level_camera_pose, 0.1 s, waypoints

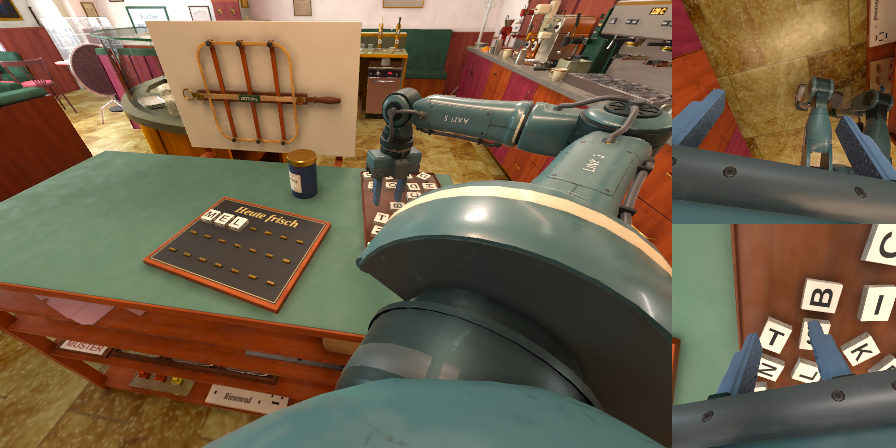R 125 350 515, -1 100 0, 97 1 26, 47. L -430 220 -211, 0 100 0, 57 0 82, 110. Base. Head -55 40. Camera 411, 0 64 77, 100 0 0
R531587379499600500597501526047 L393555197500600500557500582110 B500500500 E500500

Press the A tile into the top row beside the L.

R560588383500600500600500496047 E502500
